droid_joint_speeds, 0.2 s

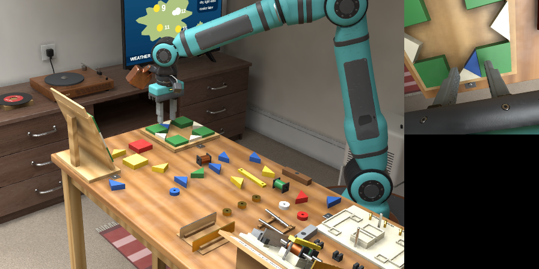R joints 40 11 103 0 66 43, 579 -441 50, 0 0 -100, 99 12 0, 40. Base. Camera 1343 897 702, -51 -75 -42, -83 55 3

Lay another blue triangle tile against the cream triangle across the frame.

[-0.21, -0.21, 0.18, 0.03, 0.01, 0.25, 0.64, 0.000, 0.000, 0.00]
